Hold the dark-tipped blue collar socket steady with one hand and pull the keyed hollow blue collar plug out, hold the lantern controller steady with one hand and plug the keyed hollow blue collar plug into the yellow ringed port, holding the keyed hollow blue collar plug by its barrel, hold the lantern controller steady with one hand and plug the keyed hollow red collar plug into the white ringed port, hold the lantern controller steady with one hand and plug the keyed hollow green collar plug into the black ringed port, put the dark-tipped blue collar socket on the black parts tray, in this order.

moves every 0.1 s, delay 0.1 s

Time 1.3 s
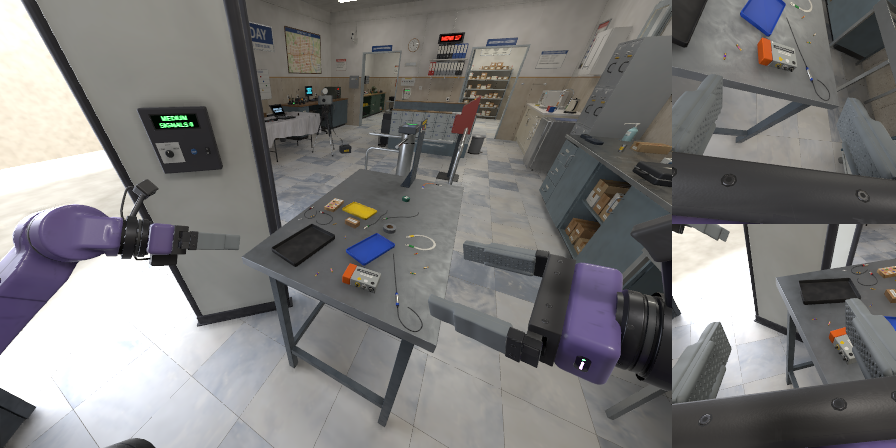C533 R536556302433526569567482572094e628563204 L443577346570547553571460442094e372597255 E521533

hold
E490505
E466518
E439532
E424540
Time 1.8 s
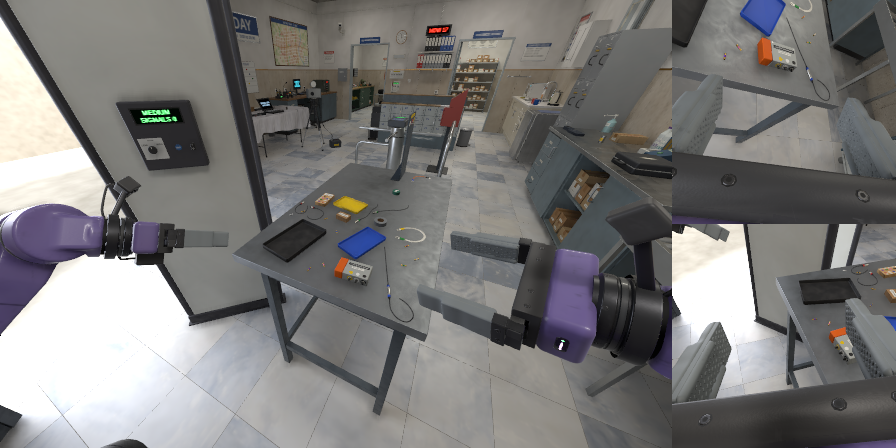C534 R533556303430526566564482575094e629563210 L438576343568547556573460445094e371597250 E518534

E430537
hold
hold
hold
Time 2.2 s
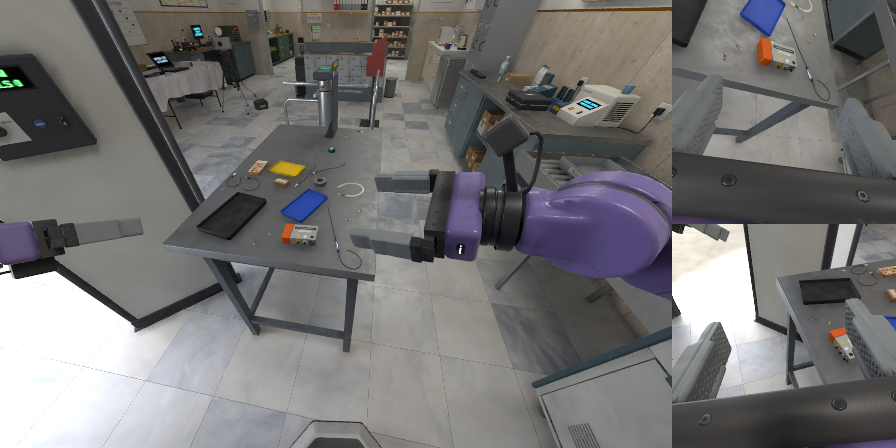C543 R509552311414526543539482590094e629559250 L407573321548547574586460469094e371593212 E501544

hold
hold
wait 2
R495505505498501498500 L496508504498499504500
R488511511495502496500 L492517509496499508500
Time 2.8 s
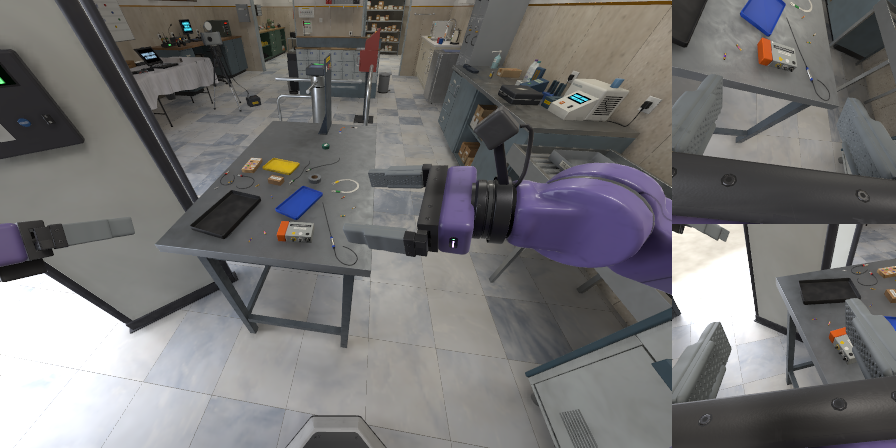C544 R508552311413526542538482591094e628559252 L406573320547547575587460470094e371593210 E500544

R477521522490503493500 L483533516491497516500
R466531531486505490500 L476548523488496522500
R458538539484507488500 L469558527485496528500
R454542542483508486500 L467560528484496530500
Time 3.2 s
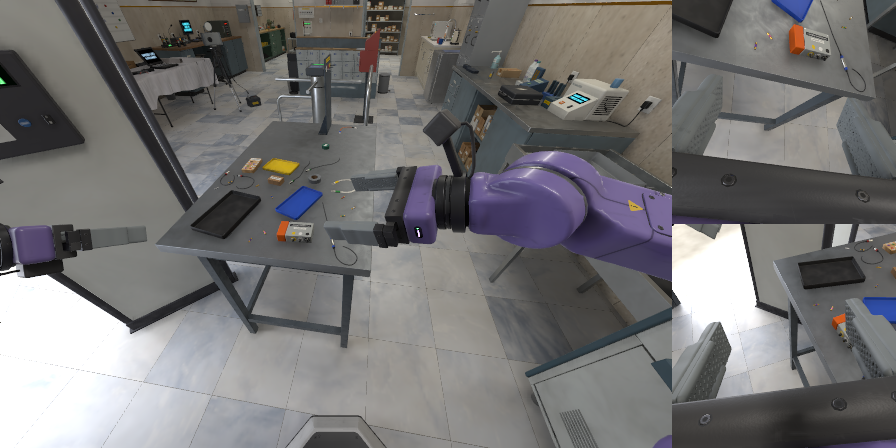C544 R501559318417537541540489591094e623552258 L401583325536561571593473476094e369590213 E500544

R453544544483509485500 L471552523486497527500
R453545544484509485500 L477540517490498521500
R452545544486510485500 L486524510494498513500
R452544544488510485500 L492512505497499507500
